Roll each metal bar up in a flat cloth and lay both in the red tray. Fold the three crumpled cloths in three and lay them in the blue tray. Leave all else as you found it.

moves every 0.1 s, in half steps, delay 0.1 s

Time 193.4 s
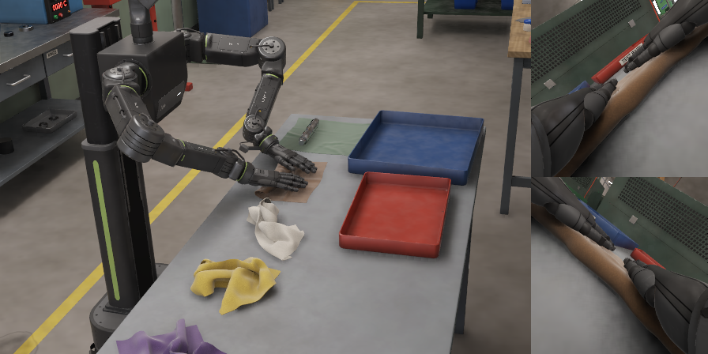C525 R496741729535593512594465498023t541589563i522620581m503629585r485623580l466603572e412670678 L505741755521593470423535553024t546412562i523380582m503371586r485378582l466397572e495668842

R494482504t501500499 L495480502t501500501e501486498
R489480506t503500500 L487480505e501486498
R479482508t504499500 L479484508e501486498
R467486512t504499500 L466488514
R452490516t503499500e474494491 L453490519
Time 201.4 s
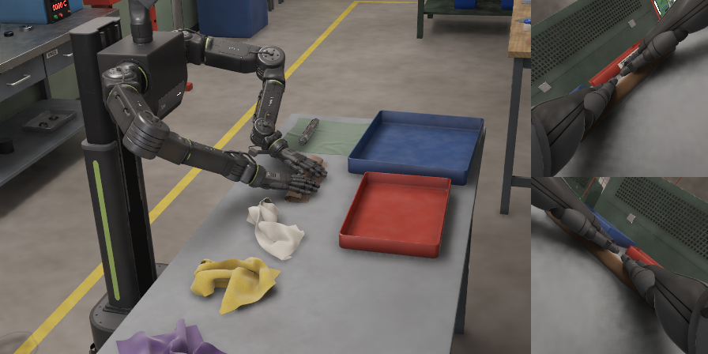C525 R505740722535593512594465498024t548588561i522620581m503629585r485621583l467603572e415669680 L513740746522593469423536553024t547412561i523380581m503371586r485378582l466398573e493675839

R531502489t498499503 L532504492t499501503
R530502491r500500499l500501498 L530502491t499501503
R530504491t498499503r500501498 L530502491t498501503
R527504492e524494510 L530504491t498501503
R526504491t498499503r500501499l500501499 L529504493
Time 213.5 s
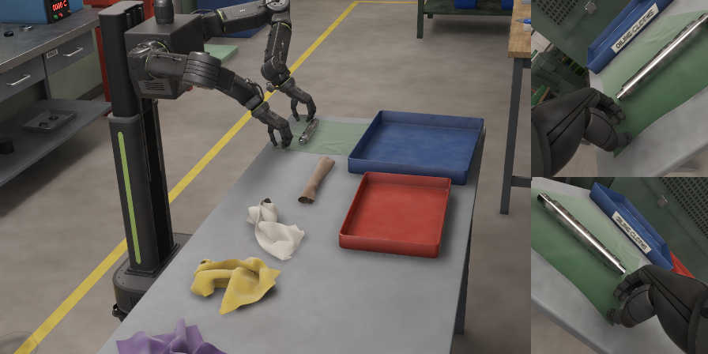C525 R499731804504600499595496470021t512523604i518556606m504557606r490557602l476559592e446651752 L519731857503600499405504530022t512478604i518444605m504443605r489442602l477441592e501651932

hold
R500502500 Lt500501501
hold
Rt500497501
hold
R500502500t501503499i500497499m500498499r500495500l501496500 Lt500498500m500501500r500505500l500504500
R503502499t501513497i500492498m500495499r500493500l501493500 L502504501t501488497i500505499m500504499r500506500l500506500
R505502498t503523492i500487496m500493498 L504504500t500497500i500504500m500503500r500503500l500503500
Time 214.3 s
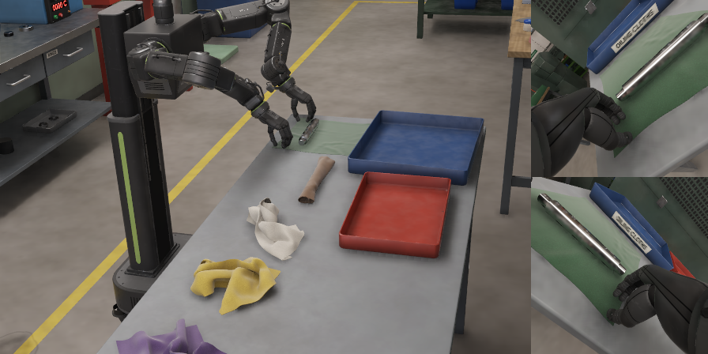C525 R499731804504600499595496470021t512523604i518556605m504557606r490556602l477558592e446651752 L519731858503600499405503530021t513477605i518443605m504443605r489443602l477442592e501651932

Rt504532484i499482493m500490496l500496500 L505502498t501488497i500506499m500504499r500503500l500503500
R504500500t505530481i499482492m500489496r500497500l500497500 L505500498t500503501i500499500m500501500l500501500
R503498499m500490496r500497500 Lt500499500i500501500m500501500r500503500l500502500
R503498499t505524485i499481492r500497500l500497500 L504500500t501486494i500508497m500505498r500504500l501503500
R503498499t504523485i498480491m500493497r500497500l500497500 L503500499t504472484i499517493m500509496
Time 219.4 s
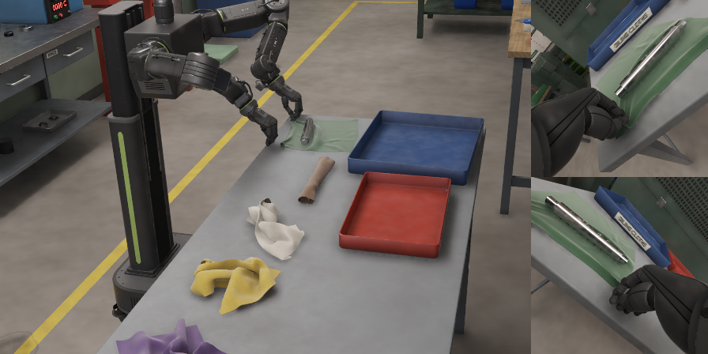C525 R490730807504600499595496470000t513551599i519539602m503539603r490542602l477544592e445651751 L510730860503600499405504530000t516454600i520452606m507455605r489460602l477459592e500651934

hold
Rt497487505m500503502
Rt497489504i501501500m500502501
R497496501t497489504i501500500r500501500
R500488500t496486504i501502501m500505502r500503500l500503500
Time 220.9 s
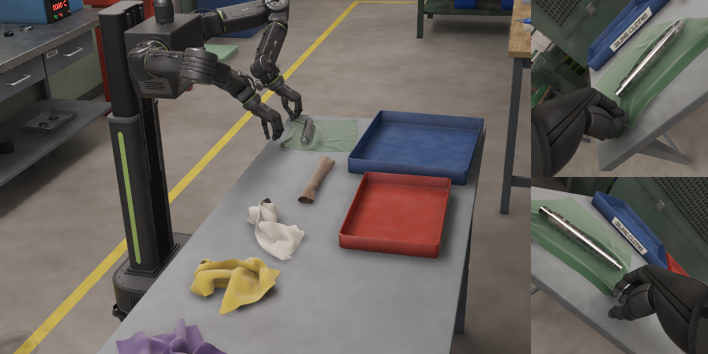C525 R493725807504600499596496471015t510526606i520554604m503553605r490553602l477555592e444647751 L510730860503600499405503530000t516454600i520452606m507455605r489460602l477459592e500651934

R527498492500494500500t501498499m500502500r500502500l500502500
R530500491500494500500t501497499i499503500m500503500r500503500l500503500e503494503
R530500491501492498500t501497499m500502500r500503500l500502500
R530500491501492498500t501497500i499503500m500502500l500503500
R527500492500492500500t501497500i499503501m500503500r500503500l500503500
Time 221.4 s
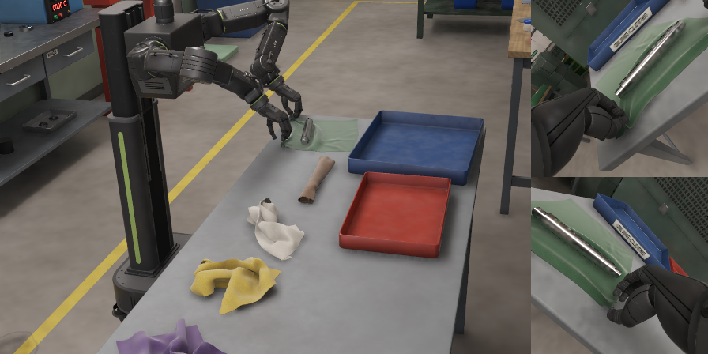C525 R499725805503600499597496476022t512522605i518557605m503556605r490557602l477558592e444647751 L510730860503600499405504530000t516454600i520452606m507455605r489460602l477459592e500651934

R522500494500494500500
R515502496500494500500
R507502499
R503506499
R500510500
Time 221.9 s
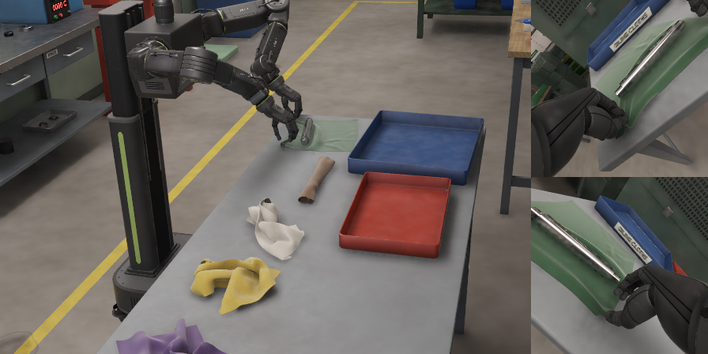C525 R503725804503600499598497480027t512520605i518559606m503559605r490559602l477561592e444647751 L510730860503600499405503530000t516454600i520452606m507455605r489460602l477459592e500651934

R500514500
R500518500
R500520500
R497522501
R497520501
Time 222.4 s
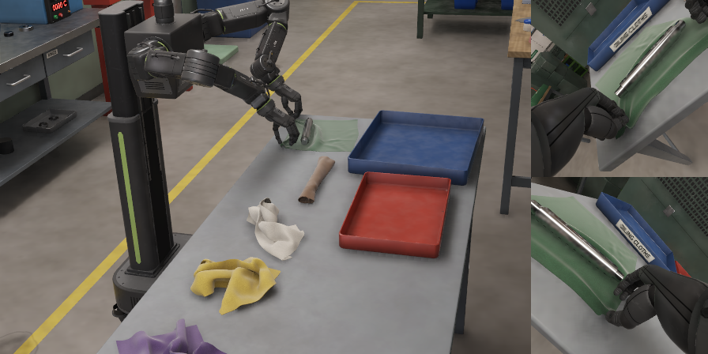C525 R504729804503600499598497480027t512520605i518559606m503559605r490559602l477561592e445649751 L510730860503600499405503530000t516454600i520452606m507455605r489460602l477459592e500651934

hold
hold
hold
R501502498t500501500i500498500m500498500r500498500l500499500
R503502499t500503500i500496500m500497500r500497500l500497500
R504502500t501505499i500497499m500499499r500494500l500494500
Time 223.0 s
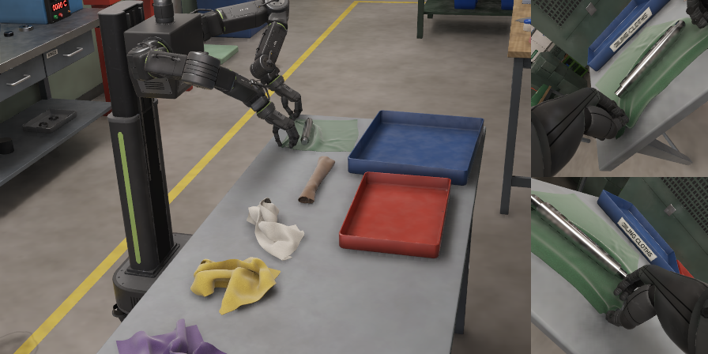C525 R503731804503600499598497480026t512520605i518559606m503559605r490559602l477561592e445651751 L510730860503600499405504530000t516454600i520452606m507455605r489460602l477459592e500651934

R504502500t501511498i500495499m500498500r500494500l500494500
R504502500t502516496i500494498m500497499e505496504
R503502499
R503500499t501509497i500496499r500498500l500498500
Rt500504499i500497500m500498500
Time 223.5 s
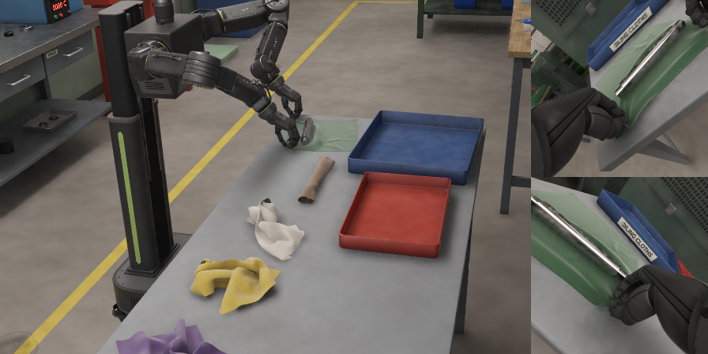C525 R505731804503600499598497480008t514533602i518552604m503555604r490552602l477554592e446650752 L510730860503600499405503530000t516454600i520452606m507455605r489460602l477459592e500651934

R500498500r500498500l500498500
R500498500t500502500i500497500
R502498501t500502500i500497499m500498500r500498500l500498500
Rt500503500r500498500l500498500
Ri500497499m500498500r500498500l500498500
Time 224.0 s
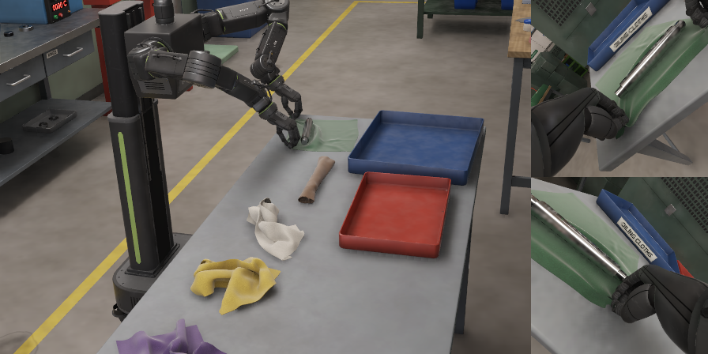C525 R505731803503600499598497480001t514537601i518549604m503552604r490550602l476551592e446650752 L510730860503600499405503530000t516454600i520452606m507455605r489460602l477459592e500651934

Rt500503499m500498500r500498500l500498500
R500500500t500504499i500496500
Ri499496499m500498500r500498500l500498500
hold
Rt500505498i499495498m500497499r500498500l501498500
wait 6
R500496500 L502496501
R500490500 L505494498
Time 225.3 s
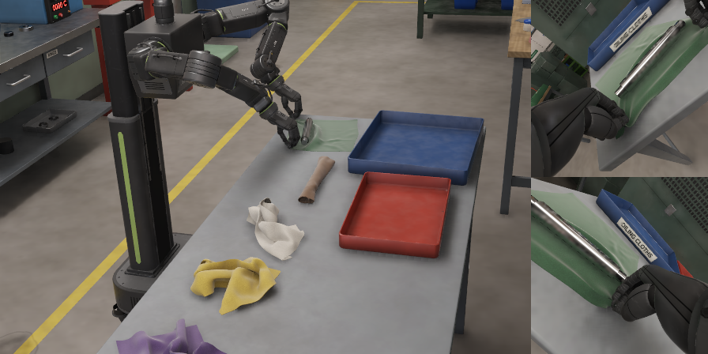C525 R506731803503600499598497480000t513537602i517548604m503550604r490545602l477547592e446650752 L510730861503600499405503530000t516454600i520452606m507455605r489460602l477459592e500651934

R501488498 L508492497
R503486499 L508492497
R503486499 L508492497
R503486499 L505492498
R500490500 L503494497
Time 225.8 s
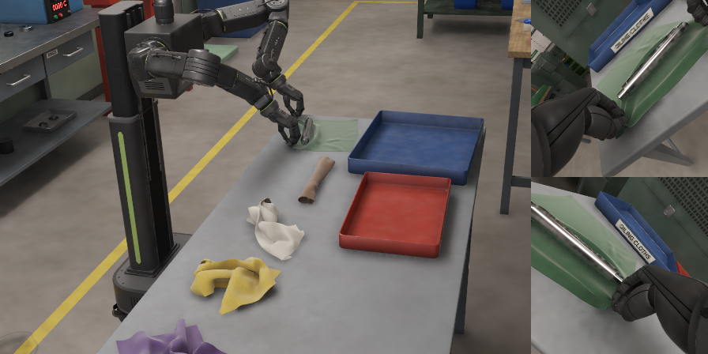C525 R506729803503600499598497480000t513537602i517548604m503549604r490545602l477547592e446649752 L512728860503600499405503530000t516454600i520452606m507455605r489460602l477459592e500650934

hold
L500498500
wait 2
R502494496501500503500 L504496500501498503500
R504490495501498507500 L510492498502496505500
R506488492500498509500 L512488497503494508500
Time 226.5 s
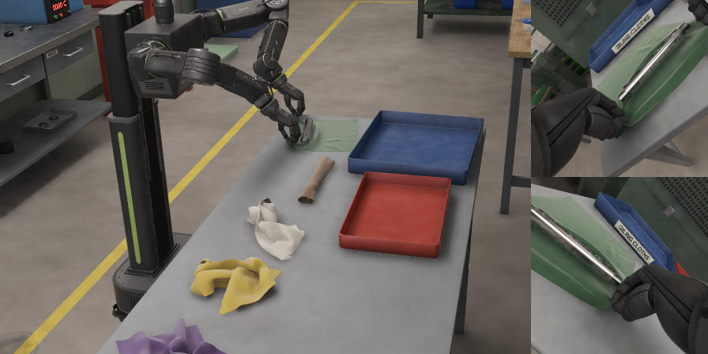C525 R507728803503600499598497480000t513537602i517548604m503549604r490545602l477547592e445648752 L513728860503600499405503530000t516454600i520452606m507455605r489460602l477459592e500650934

R508488492502496510500 L515488496502494510500
R508488492502496510500e495502496 L515488496502494510500
R509488493502496510500e497504497 L517488496502494510500
R509490493502498510500e500502500 L517488496502494510500
R511490494502498510500e503494503 L517490496502494510500
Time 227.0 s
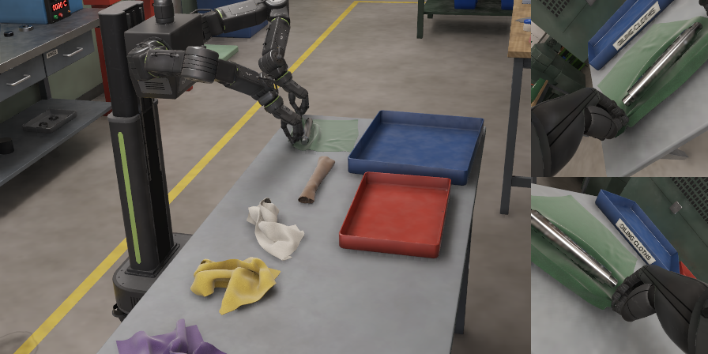C525 R508726801496600501598504482000t513537602i517548604m503549604r490545602l477547592e445647752 L516726859496600501404496526000t516454600i520452606m507455605r489460602l477459592e500648933

R513492495502498512500e508494508 L517492496503496512500
R515490496502498512500 L517492496503498512500
R516492498501500513500 L517492496503500512500
R518492499503500512500 L517492496503500512500
R518494499503500514500 L518494499503500512500
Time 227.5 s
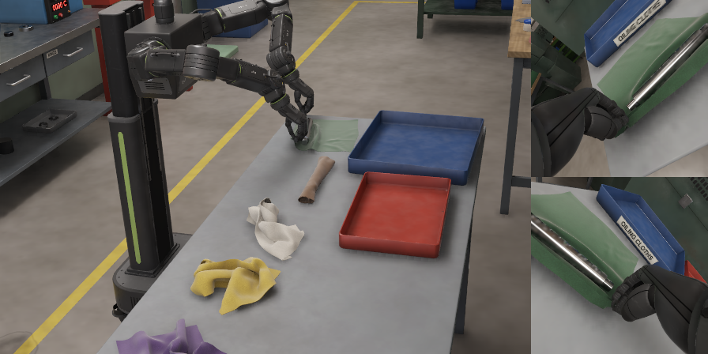C525 R511724800488599502598512483000t513537602i517548604m503549604r490545602l477547592e446646753 L519724858488599503404488523000t516454600i520452606m507455605r489460602l477459592e500646932

R519494497503500512500 L518494499503500512500e501490487
R519496497501500513500 L518494499503500512500
R519496497502500512500 L516496498503500512500
R517498496501500513500 L517498496503500514500
R516498498503500514500 L517498496503500514500
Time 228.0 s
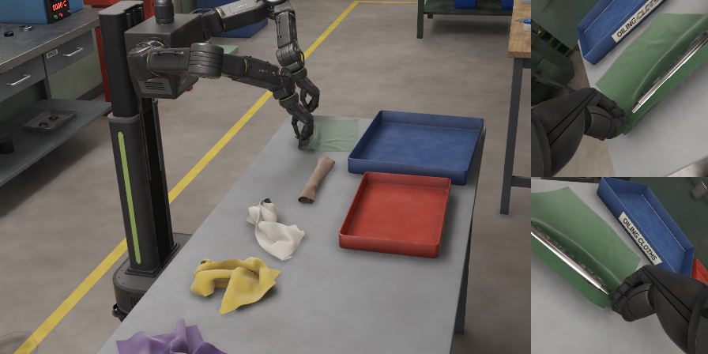C525 R515723800478598503596522484000t513537602i517548604m503549604r490545602l477547592e449645756 L523723858479598505405478523000t516454600i520452606m507455605r489460602l477459592e500644930

R516500498503500514500 L517500496503500514500
R516500498503500514500 L516500498504500515500
R516502498503500514500 L516502498504500515500
R516502498503500514500 L516502498503500514500
R514502497503500514500 L514502497503500512500
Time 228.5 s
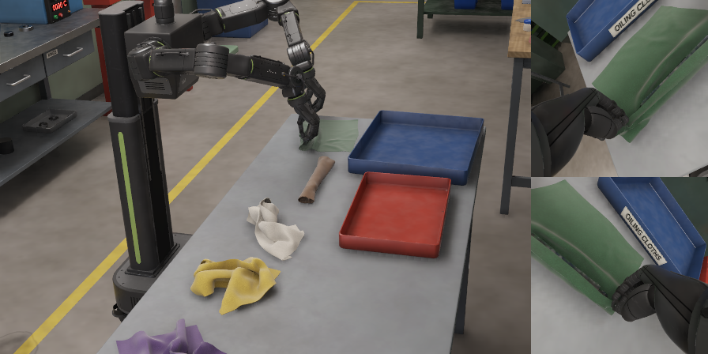C525 R518723799468595505593532484000t513537602i517548604m503548604r490545602l477547592e453647759 L526723857468595508408467522000t516454600i520452606m507455605r489460602l477459592e501645928

R513502499503500514500e521512522 L514502497503500512500
R512502498503500512500e521510522 L512502498503500512500
R513502499503500512500 L512504498503500512500
R512504498502500512500 L512504498503500512500
R512506498502500512500 L512506498503500512500
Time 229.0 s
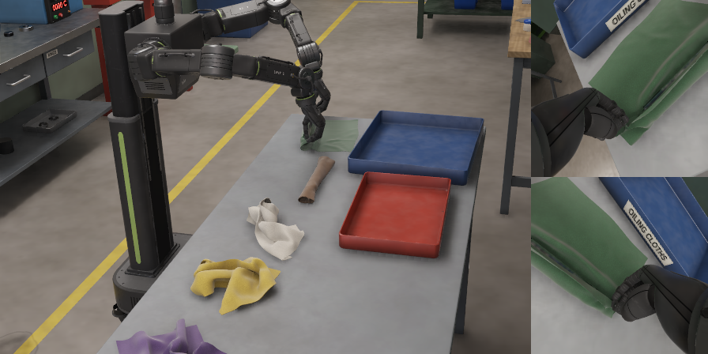C525 R521724799459591507589542485000t513537602i517548604m503548604r490545602l477547592e456649763 L529724857459591510412458521000t516454600i520452606m507455605r489460602l477459592e502647925

R512506498502500512500 L512506498502500512500
R512506498502500510500 L512506498502500510500
R507504499501500507500 L507504499501500507500
hold
L499500502
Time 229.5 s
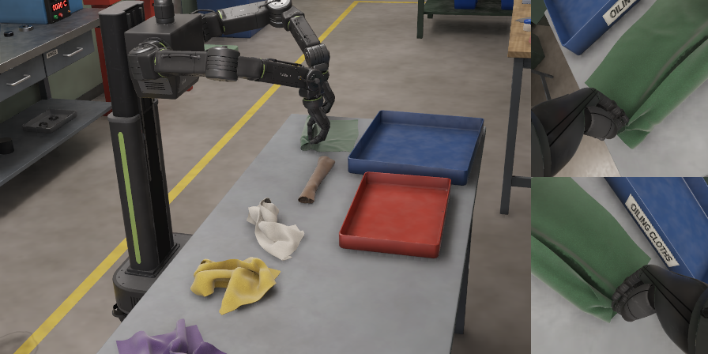C525 R524725799452587508586549486000t513537602i517548604m503548604r490545602l477547592e460652767 L532725856452587512415451521000t516454600i520452606m507455605r489460602l477459592e503650922

R497498501 L499498502
hold
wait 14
R500502500499500502500 L500502500
R503504499501500503500 L504504500501500503500
R504506500500500504500 L504506500
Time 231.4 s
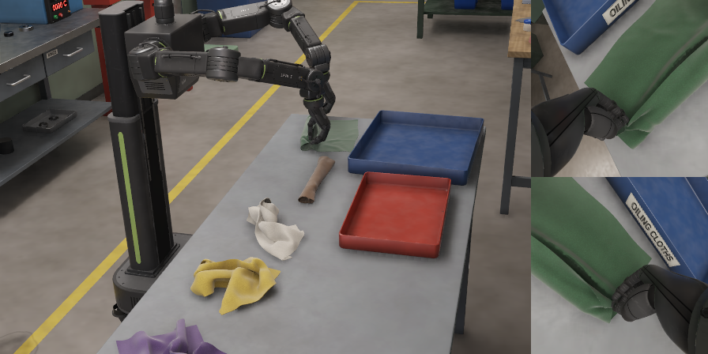C525 R524726799451587508585550486000t513537602i517548604m503548604r490545602l477547592e460652767 L532725856452587512416450521000t516454600i520452606m507455605r489460602l477459592e503650922

R506506501 L506506501502500505500
R506506501500500504500 L506506501
R504506500 L506506501
R503504499501500503500 L503504499501500503500
L500502500
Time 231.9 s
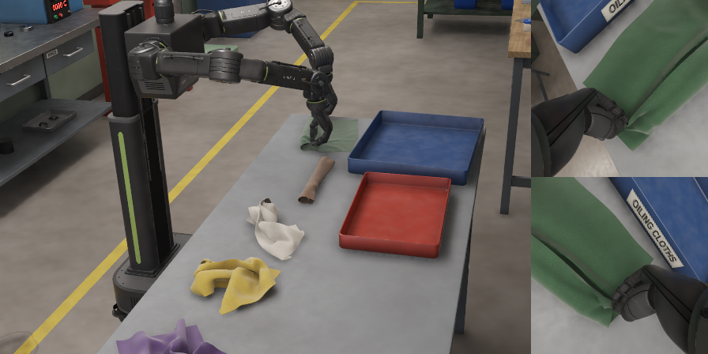C525 R525727799448585509584553486000t513537602i517548604m503548604r490545602l477547592e462654770 L534727856449585512417448520000t516454600i520452606m507455605r489460602l477459592e503652920

hold
hold
hold
hold
hold
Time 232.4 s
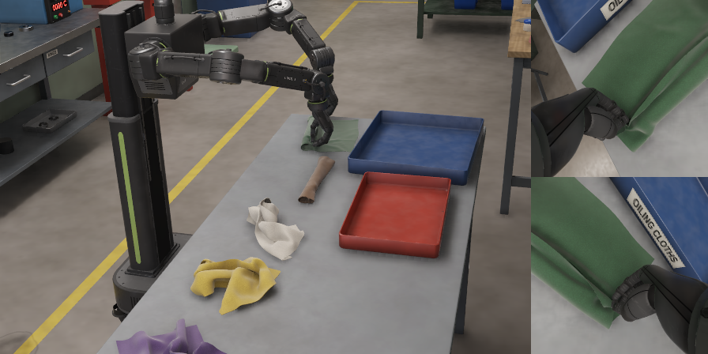C525 R526727798448585509584553486000t513537602i517548604m503548604r490545602l477547592e462655770 L534727856448585513418447520000t516454600i520452606m507455605r489460602l477459592e503652919

hold
L496498498
hold
hold
hold
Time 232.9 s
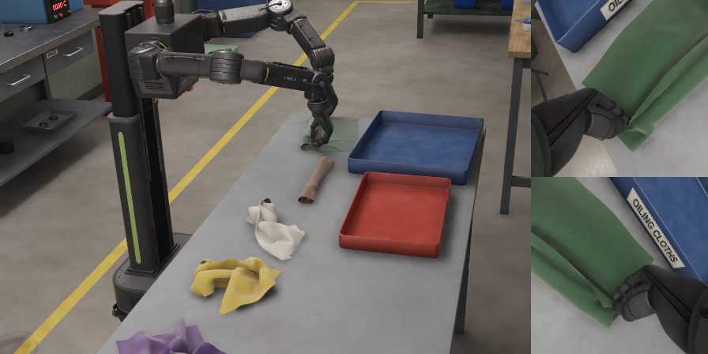C525 R526727798448585509584553486000t513537602i517548604m503548604r490545602l477547592e462655770 L534727856448585513418447520000t516454600i520452606m507455605r489460602l477459592e504652919

R500498500 L500498500t502476481
R503498499499500497500 L502498501499500497500t501483489i497520491m497509495r500498500l499498500
R503498499t500502499i500497499r500501500l500501500 L504498500t498502500i498508496m497502498r500493500l499493501
R503496499t500495501i501501500m500503501r500505500l500504500 L504498500t497514505i499502499m498498500r500492500l499490501
R503496499499500497500t500490503i501503501m500504502r500506500l500505500 L504498500499500497500t498521505i499497499m500492500r500492500l500489500
R502496501t500488503i501505501m500505502r500507500l500506500 L502496501t498520506i499499500m500494501r500496500l501496499
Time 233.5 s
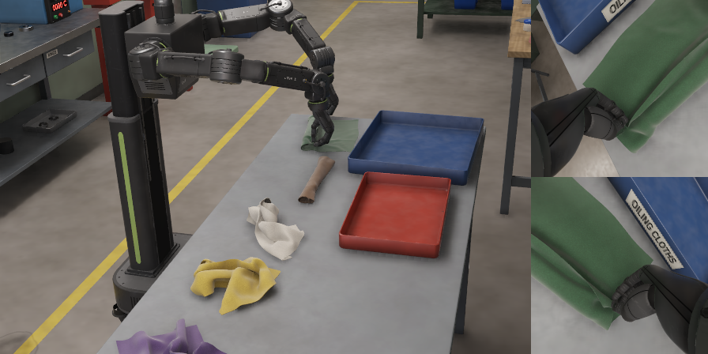C525 R526727798449585509584552486000t513537602i517548604m503548604r490546602l477548592e462655770 L534727856449585512417448520000t514455600i519451606m503455605r489455602l476453593e504652919

R502494501i500505501m500504501r500505500l500506500 L502496501499500497500t498523503i499494499m500490500r500493500l501495499
R500494500499500497500 L500494500499500497500t500506501i500498500m500498500r500497500l500498500
R500494500t500496500i500503500m500503500r500503500l500504500 L500494500t500503500i500495500m500496500r500494500l500494500
R498492499500500496500t500498500i500501500m500502500l500502500 L498492499500500496500t500498499l500496500e501492494
R498488499500500491500t500496500i500504500m500504500r500504500l500504500 L497486501500500491500t500501499i500495500m500496500r500495500l500495500e498482499
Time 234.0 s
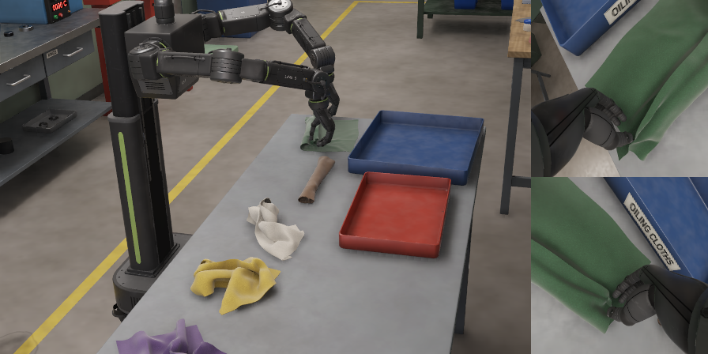C525 R527726798450586508585551485016t513525605i518554605m503554606r490554602l477556592e462654770 L535727856451586512416449521018t512478605i518447605m504446605r489447602l477446592e503652920

R496480500497500486500t500498500i500502500m500502500r500502500l500502500 L496480500497500486500t500500499i500498500m500499500r500498500l500498500
R493472501497500481500t500496500i500505500m500504500r500504500l500504500 L495470502495500482500t500504500i500496500m500496500r500496500l500496500
R493464501497500481500t500498500i500502500m500502500r500502500l500502500 L493466501495500481500t500503500i500498500m500498500
R493464501498500480500t500495500i500504500m500504500r500505500l500505500e481470479 L493466501495500481500t500505500i500495500m500495500r500495500l500495500
R493470501498500480500t500498500i500501500m500502500r500502500l500502500e482472481 L493472501495500481500t500502500i500498500m500498500r500498500l500498500
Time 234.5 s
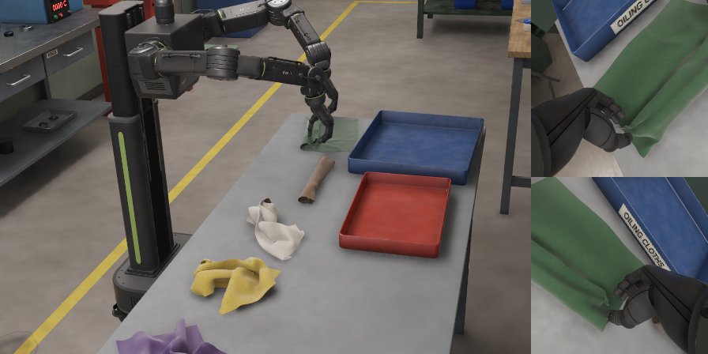C525 R527723798458591507589542485025t513521605i518559605m503558606r490559602l477560592e459650767 L535722856459591510412458522025t512479604i518442605m504442605r489441602l477440592e502647922

R492480503499500478500t500496500i500504500m500504500r500504500l500504500e480476480 L491478500494498480500t500504500i500496500m500496500r500496500l500496500
R489486506501500477500t500498500i500502500m500502500r500501500l500501500e479482478 L488486497489494480500i500498500r500498500l500498500
R487492510504500476500t500496500i500504500m500504500r500504500l500504500 L483490493487492479500t500504500i500496500m500496500r500497500l500496500
R485492515504500476500t500498500i500501500m500501500r500501500l500501500 L480494487485492478500i500498500m500498500l500498500
R483496519504498476500t500496500i500503500m500503500r500504500l500504500 L477494482486492477500t500503500i500497500m500497500r500497500l500497500
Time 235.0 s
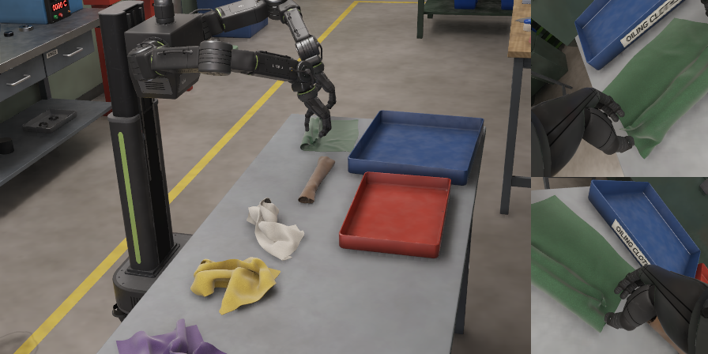C525 R526718799473596507595527485033t513517605i518562605m503563606r490563602l477564592e454645762 L534719855472596504406472521035t512484604i518437605m503437605r489437602l476435592e501643926

R481496524505498474500t500498500r500502500l500502500 L475496476488492477500
R479496528507498475500t500496500i500504500m500503500r500503500l500503500 L471496472488490477500t501503500i500497500m500497500r500497500l500497500
R478496532507498475500t500498500i500502500 L468498469487490479500
R476498535506500476500t500497500i500503500m500503500r500503500l500503500 L465498465485492478500t500503500i500497500m500497500r500497500l500497500
R475498537506500476500 L466498463485492478500t500502500m500498500
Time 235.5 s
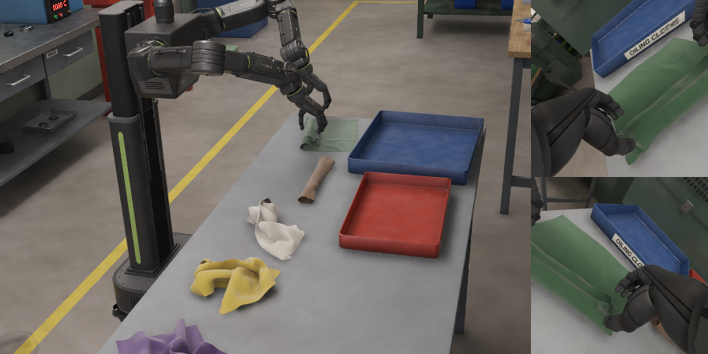C525 R524718804491599510599510486042t512512605i518567605m503566606r489567602l477568592e450644757 L530718850488599494402489517042t513488604i518433605m503433605r489433602l476431592e501643926

R481500529 L473498473
R488498517502498490500
hold
hold
hold
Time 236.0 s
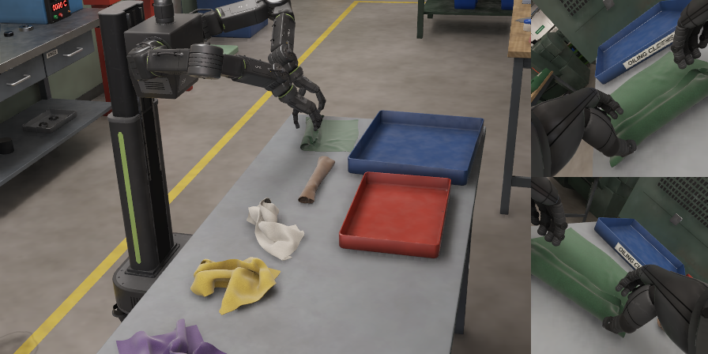C525 R521718809502599512599500487045t512511605i518568605m503568606r489569602l477571592e448645755 L526718845498599488401500514046t513490604i518431605m503431605r489431602l476429592e502644924

hold
R498506499e503498503 L499506502501500498500
R500514500 L499514502e502506490
R500520500 L498522499e503506488
R499524502 L498522499e504512491
R497524501 L498524499e504514491
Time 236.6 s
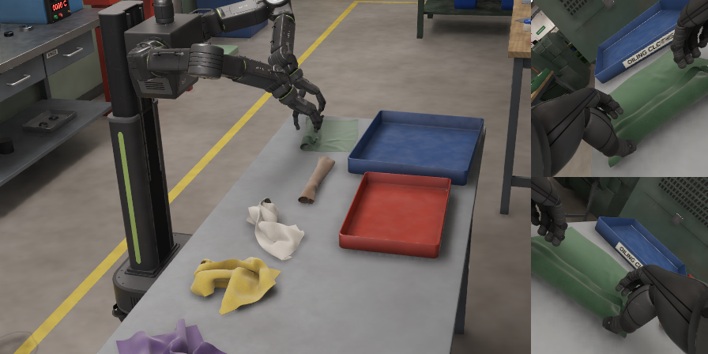C525 R521720809502599512599500487045t512511605i518568605m503568606r489569602l477571592e449646756 L526720845499599488401500513046t513490604i518431605m503431605r489431602l476429592e502645923

R497524501499502497500 L497522501
R497524501 L497524501499500497500
R497522501 L499522502
R497524501 L499524502
R498522499 L499524502
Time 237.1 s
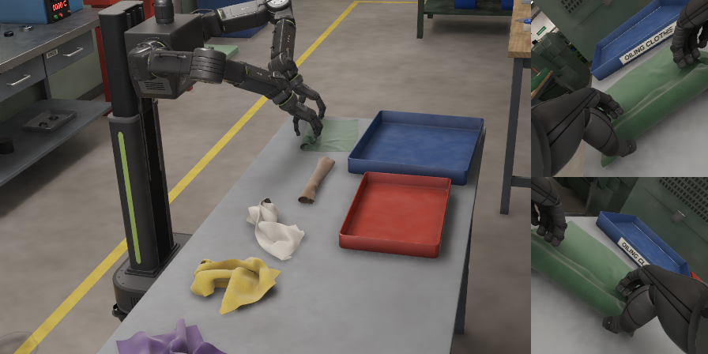C525 R521725809503599512599499486045t512511605i518568605m503568606r489569602l477571592e450649756 L526725845499599488401501514046t513490604i518431605m503431605r489431602l476429592e503648922

R500522500 L497524501
R500522500501500498500 L498520499
R497516501 L498514499
L497508501
R497502501
